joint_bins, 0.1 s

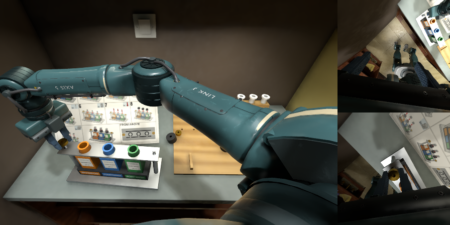R joints 87 -3 -90 54 -93 88 -153, 541 45 156, 1 -1 -100, 50 -87 1, 25. L joints -10 140 49 90 -36 110 -142, 331 253 542, 0 0 -100, 0 -100 0, 110. Torso joints 463. Base. Head -35 41. Camera 98 -48 548, 61 -43 -66, -58 -82 0

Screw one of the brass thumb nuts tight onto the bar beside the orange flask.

128 128 128 128 128 128 128 49 128 128 128 128 128 128 128 255 128 128 128 128 128 128
